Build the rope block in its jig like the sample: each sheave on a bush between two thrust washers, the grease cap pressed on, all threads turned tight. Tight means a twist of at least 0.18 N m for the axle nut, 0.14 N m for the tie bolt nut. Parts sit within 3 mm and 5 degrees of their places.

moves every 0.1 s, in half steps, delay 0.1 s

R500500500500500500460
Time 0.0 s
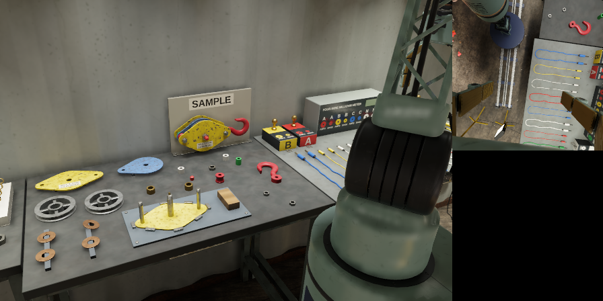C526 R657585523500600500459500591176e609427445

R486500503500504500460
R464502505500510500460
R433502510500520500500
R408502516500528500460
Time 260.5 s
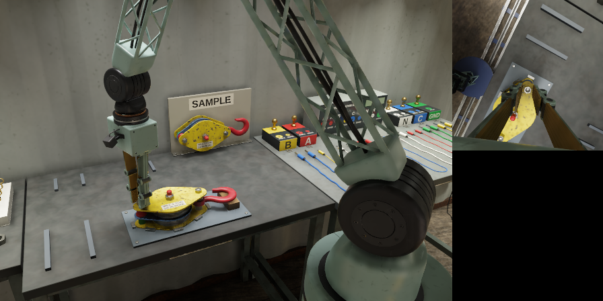C526 R438648473500600500415500553029e489463438

R500500500500414500500
R500500500500416500500
R500500500500416500500
R500500500500436500500
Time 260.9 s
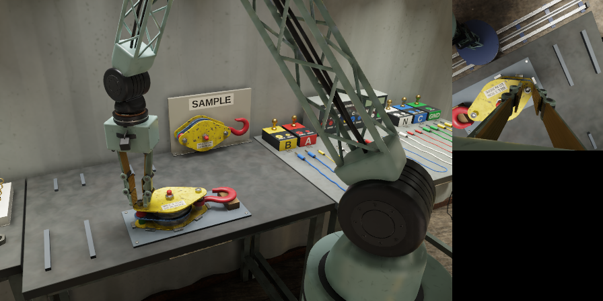C526 R438648473500600500400500502029e489463438

R500500500500470500500
hold
R500500500500500500500
hold
R500500500500500500478
hold
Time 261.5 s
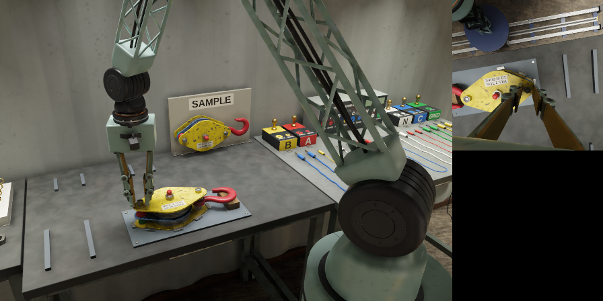C526 R438648473500600500401500488029e489463438

hold
hold
hold
R500500500500522500500
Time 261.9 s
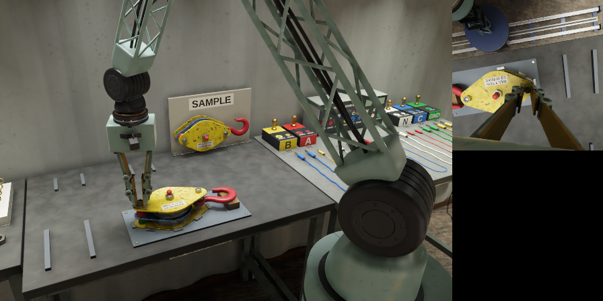C526 R438648473500600500401500488018e489463438

R500500500500556500500
R500500500500580500500
R500500500500586500500
R500500500500586500500
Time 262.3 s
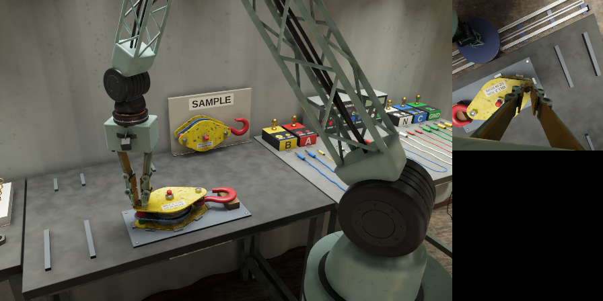C526 R438648473500600500407500537018e489463438

R500500500500584500500
R500500500500584500500
R500500500500586500500
R500500500500586500500
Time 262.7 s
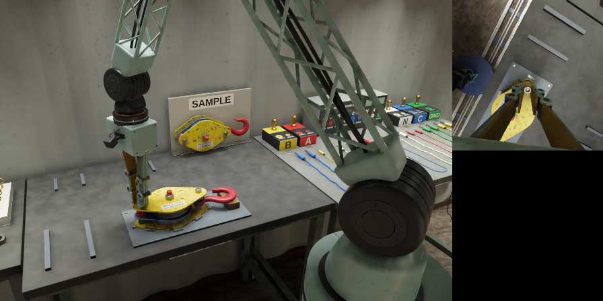C526 R438648473500600500446500584018e489463438

R500500500500586500500
R500500500500586500500
R500500500500586500500
R500500500500586500500
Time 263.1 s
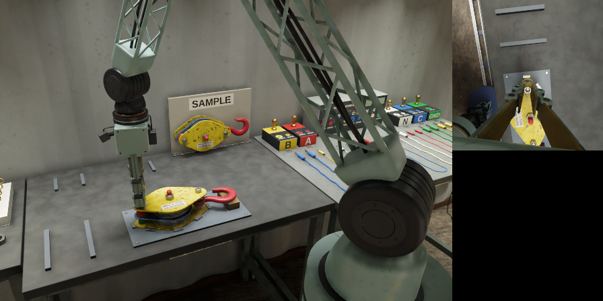C526 R438648473500600500505500600018e489463438

R500500500500584500500
R500500500500586500500
R500500500500586500500
R500500500500586500500
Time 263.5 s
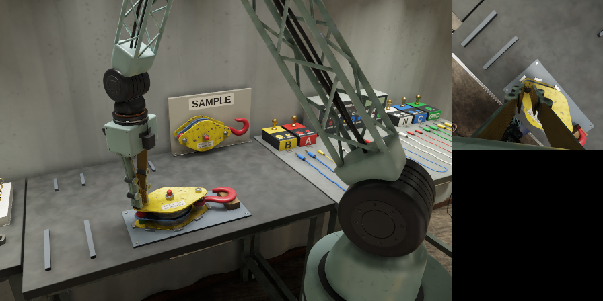C526 R438648473500600500563500578018e489463438

R500500500500584500500
R500500500500586500500
R500500500500586500500
R500500500500586500500
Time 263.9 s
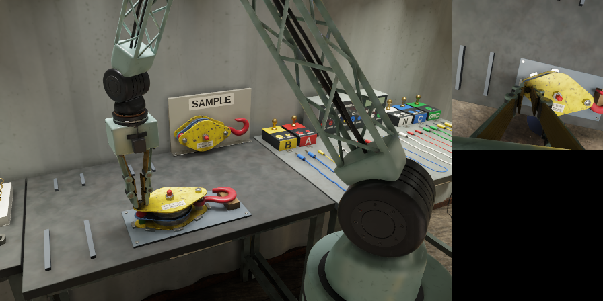C526 R438648473500600500596500527018e489463438

R500500500500584500500
R500500500500586500500
R500500500500586500500
R500500500500586500500
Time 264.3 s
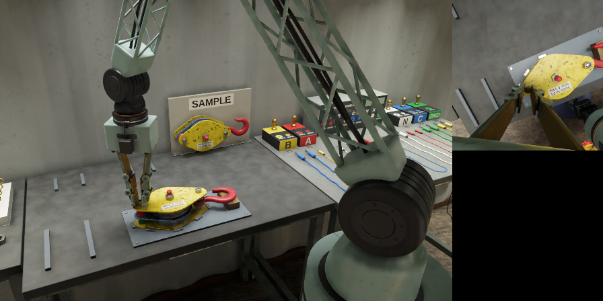C526 R438648473500600500594500465018e489463438

R500500500500586500500
R500500500500586500500
R500500500500584500500
R500500500500584500500
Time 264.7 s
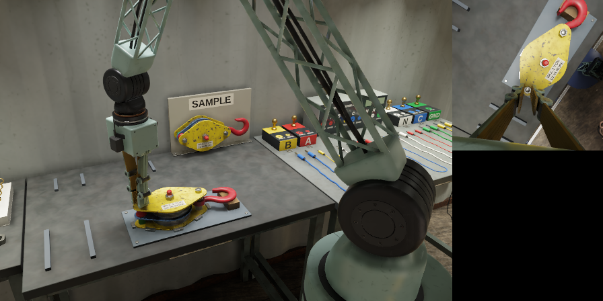C526 R438648473500600500556500417018e489463438

R500500500500586500500
R500500500500586500500
R500500500500586500500
R500500500500586500500
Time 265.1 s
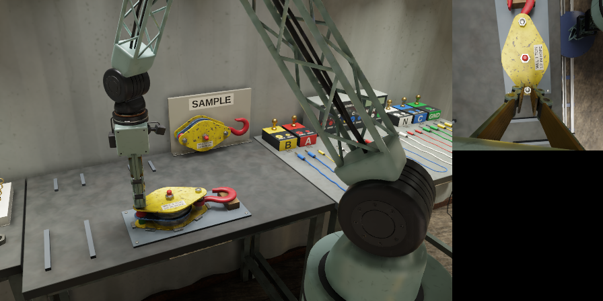C526 R438648473500600500505500400018e489463439

R500500500500580500500
R500500500500550500500
R500500500500520500500
hold
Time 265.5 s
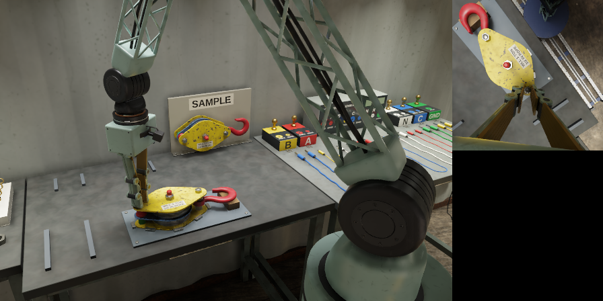C526 R438648473500600500460500408018e489463439

hold
R500500500500500500511
hold
hold
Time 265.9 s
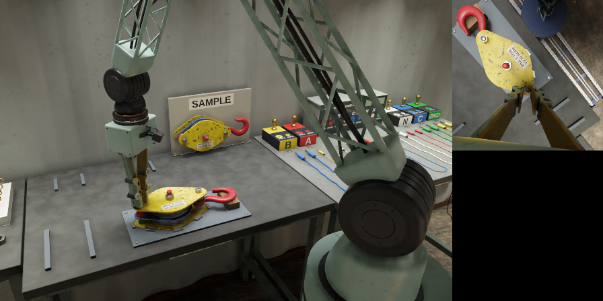C526 R438648473500600500460500409023e489463439

hold
R500500500500494500500
R500500500500464500500
R500500500500434500500
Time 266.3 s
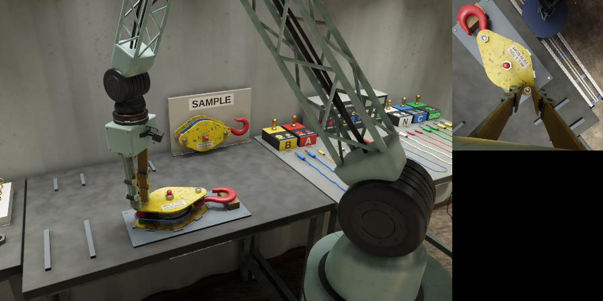C526 R438648473500600500475500403029e489463439

R500500500500416500500
R500500500500414500500
R500500500500414500500
R500500500500414500500
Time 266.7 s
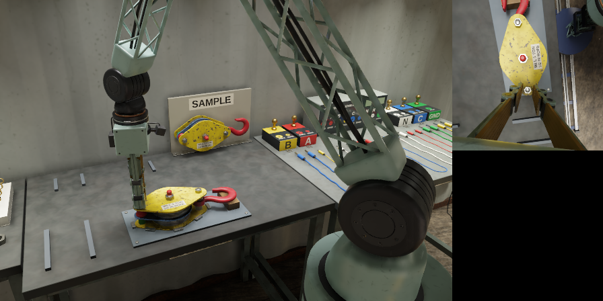C526 R438648473500600500537500407029e489463438

R500500500500414500500
R500500500500414500500
R500500500500414500500
R500500500500414500500
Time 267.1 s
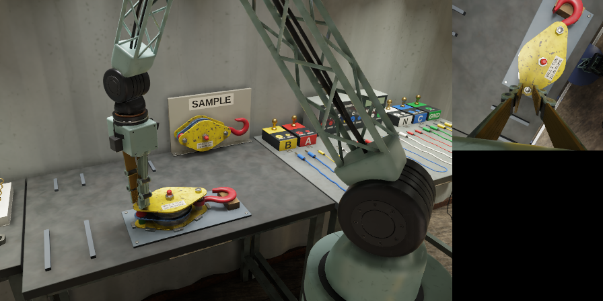C526 R438648473500600500580500440029e489463438

R500500500500416500500
R500500500500416500500
R500500500500414500500
R500500500500414500500
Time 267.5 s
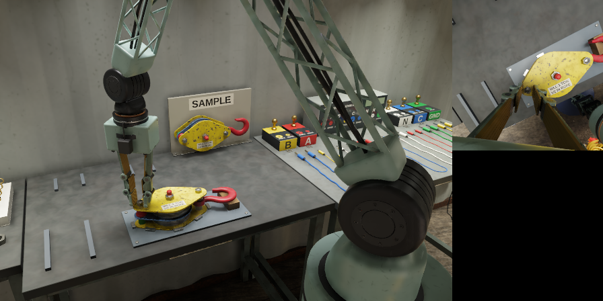C526 R438648473500600500600500497029e489463438

R500500500500414500500
R500500500500414500500
R500500500500414500500
R500500500500416500500
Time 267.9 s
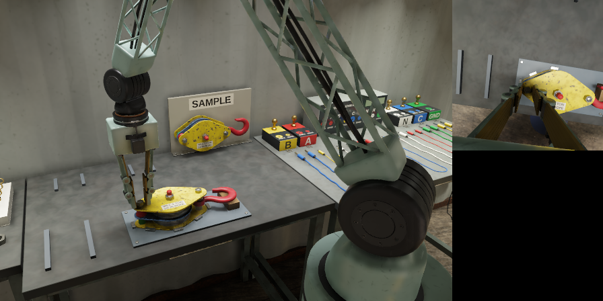C526 R438648473500600500583500556029e489463438

R500500500500416500500
R500500500500414500500
R500500500500414500500
R500500500500414500500
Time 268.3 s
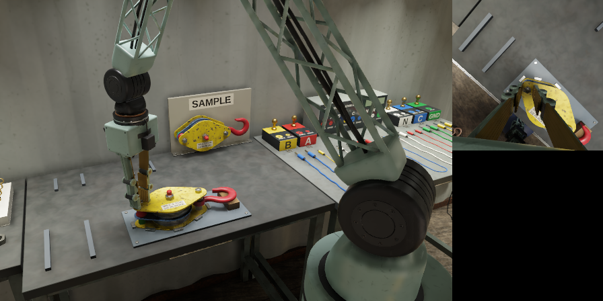C526 R438648473500600500527500596029e489463438

R500500500500414500500
R500500500500414500500
R500500500500414500500
R500500500500416500500
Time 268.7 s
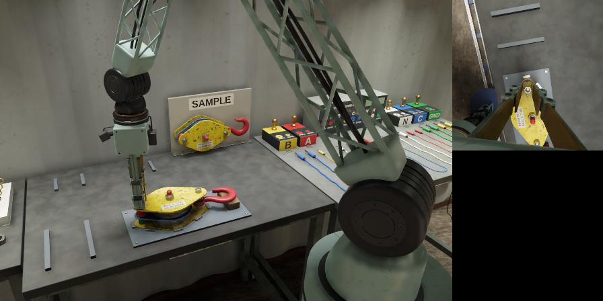C526 R438648473500600500465500594029e489463439

R500500500500416500500
R500500500500414500500
R500500500500414500500
R500500500500414500500
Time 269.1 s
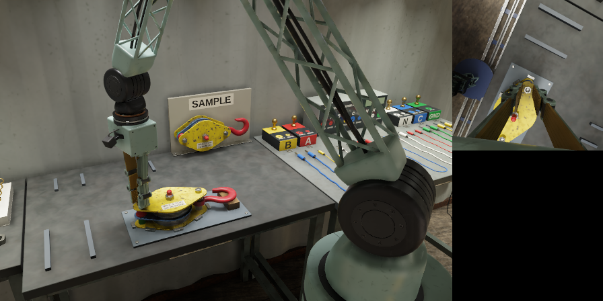C526 R438648473500600500417500556029e489463439

R500500500500414500500
R500500500500416500500
R500500500500416500500
R500500500500430500500
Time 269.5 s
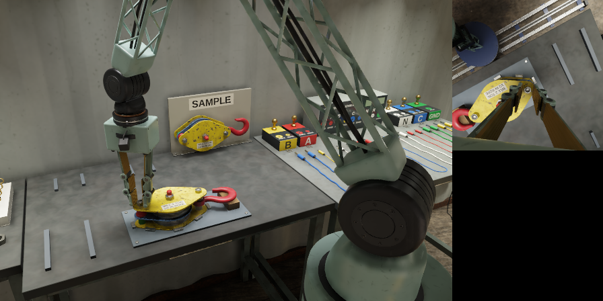C526 R438648473500600500400500498029e489463439

R500500500500462500500
hold
hold
R500500500500502500478
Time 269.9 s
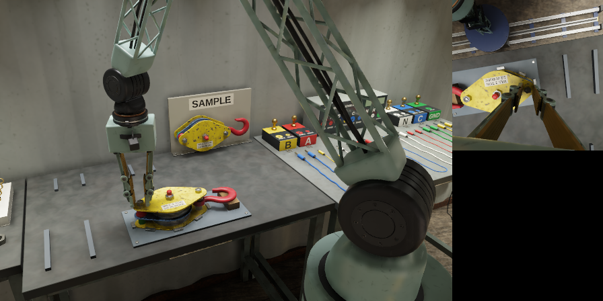C526 R438648473500600500401500488029e489463439

hold
hold
hold
R500500500500504500500
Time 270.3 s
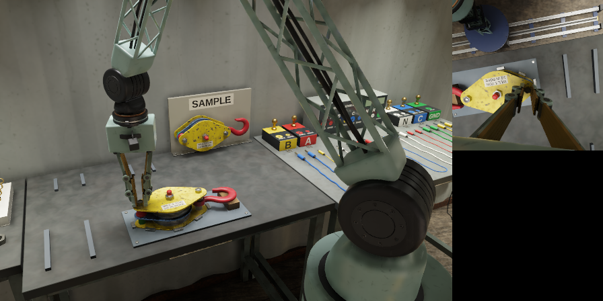C526 R438648473500600500401500489018e489463438

R500500500500530500500
R500500500500564500500
R500500500500582500500
R500500500500586500500
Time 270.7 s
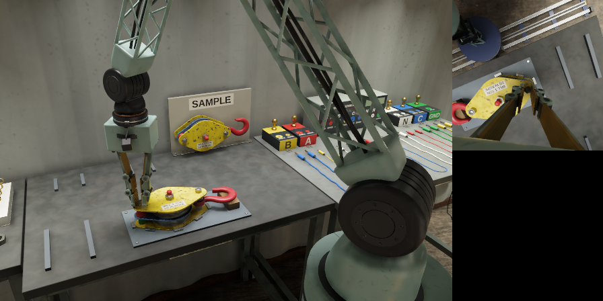C526 R438648473500600500404500527018e489463439

R500500500500586500500
R500502500500586500500
R500502500500584500500
R500500500500584500500
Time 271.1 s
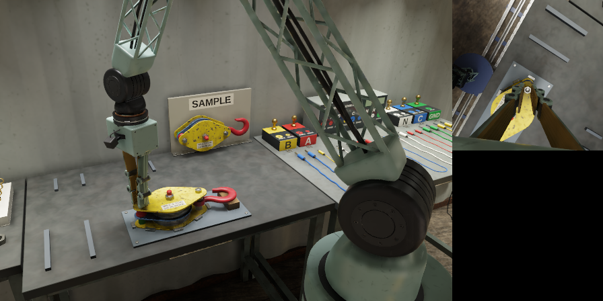C526 R438648473500600500437500578018e489463439

R500502500500586500500
R500502500500586500500
R500502500500586500500
R500502500500586500500
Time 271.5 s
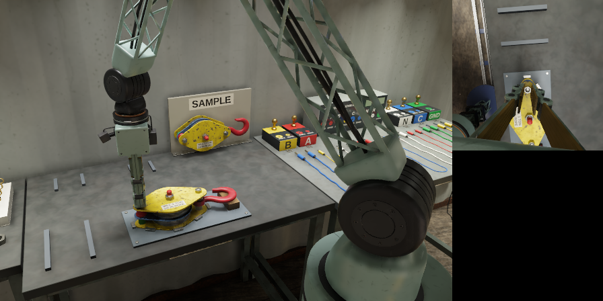C526 R438648473500600500494500600018e489463439

R500502500500586500500
R500502500500584500500
R500502500500584500500
R500502500500586500500
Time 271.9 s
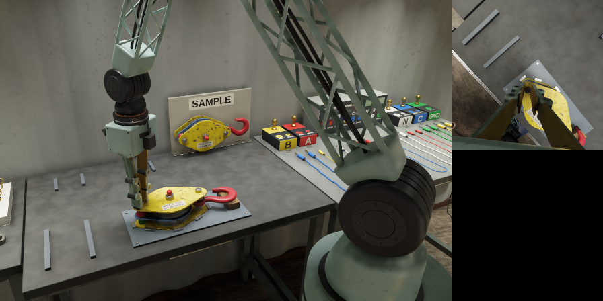C526 R438648473500600500553500585018e489463439

R500502500500586500500
R500502500500586500500
R500502500500586500500
R500502500500586500500
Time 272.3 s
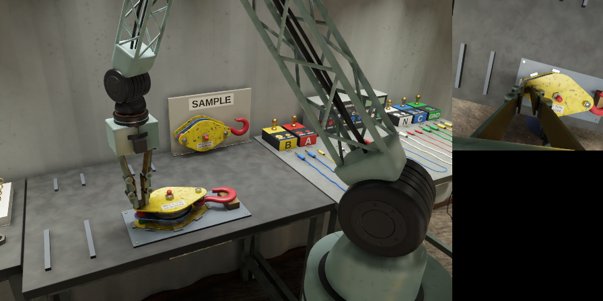C526 R438648473500600500593500537018e489463438

R500502500500584500500
R500502500500586500500
R500502500500586500500
R500502500500586500500
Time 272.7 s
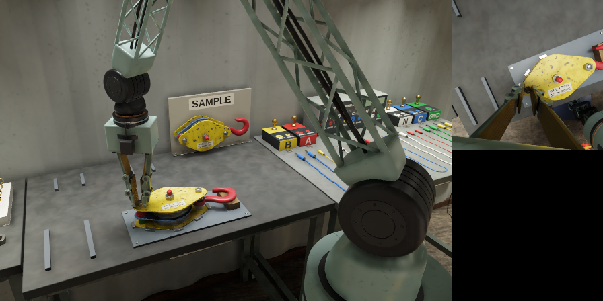C526 R438648473500600500597500476018e489463438

R500502500500584500500
R500502500500586500500
R500502500500586500500
R500502500500586500500
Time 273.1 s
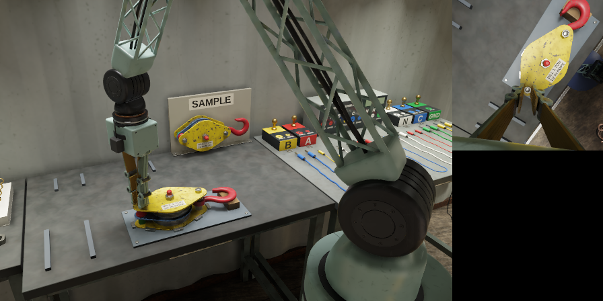C526 R438648473500600500565500424018e489463438

R500502500498586501500
R500502500500586500500
R500502500500584500500
R500502500500584500500
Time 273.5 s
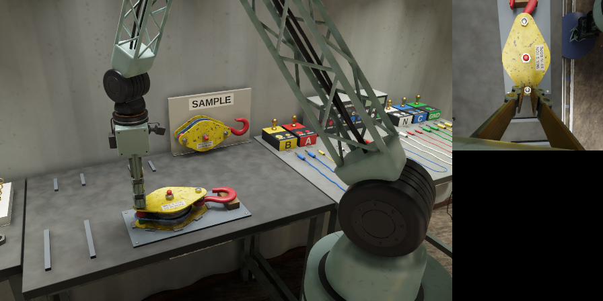C526 R438648473500600500508500400018e489463438

R500502500500586500500
R500502500500574500500
R500502500500542500500
hold
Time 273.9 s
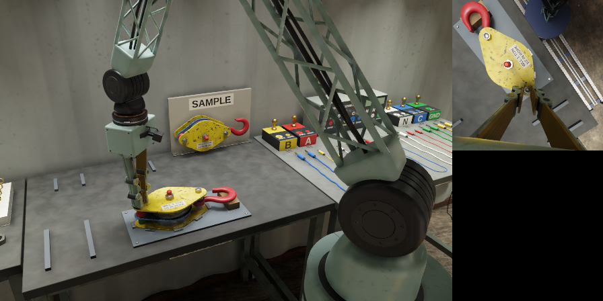C526 R438649473500600500460500408018e489463439

hold
R500500500500498500511
hold
hold
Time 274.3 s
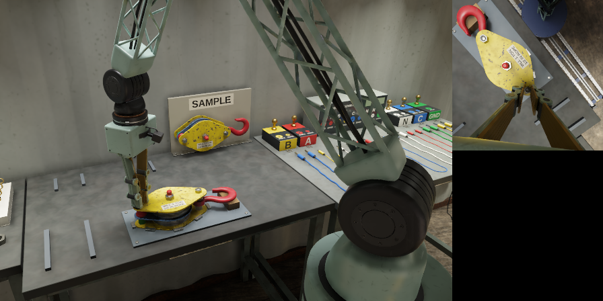C526 R438649473500600500460500408022e489463439

hold
R500500500500498500500
R500500500500472500500
R500500500500438500500
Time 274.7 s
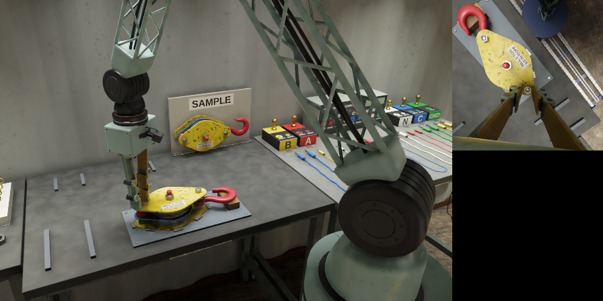C526 R438649473500600500467500406029e489463438

R500500500500418500500
R500500500500414500500
R500500500500416500500
R500500500500414500500
